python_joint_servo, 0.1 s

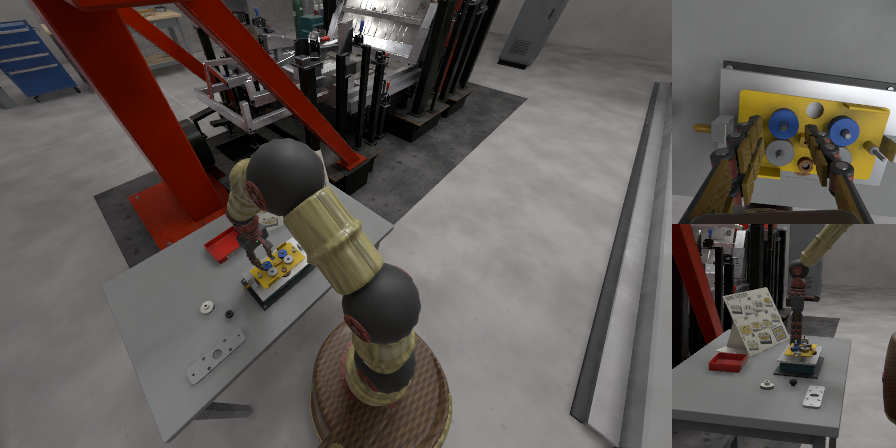R joints -5 13 33 94 0 39 -9, 570 42 139, 0 -1 -100, 24 -97 1, 46. Torso joints 257. Base. Camera 35 141 923, 47 -42 -77, -66 -75 0
arm.servo_j([-0.079, 0.228, 0.577, 1.645, -0.007, 0.687, -0.158])
arm.gripper.move(0.046)
torso.move(0.257)
base.move(0.000, 0.000, 0.000)

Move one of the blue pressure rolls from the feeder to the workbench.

arm.servo_j([-0.078, 0.249, 0.587, 1.637, -0.003, 0.668, -0.162])
